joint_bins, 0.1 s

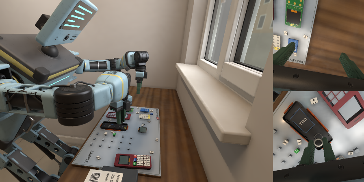R joints 128 15 -93 98 -87 88 -67, 483 -9 54, -1 0 -100, 52 86 0, 21. L joints 115 46 -62 97 86 -111 48, 545 280 125, -1 0 -100, 0 100 0, 110. Torso joints 281. Base. Camera 613 -682 460, -8 94 -34, 99 10 4

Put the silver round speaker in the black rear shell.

125 128 126 128 125 126 128 37 128 128 128 128 128 128 128 255 128 128 128 128
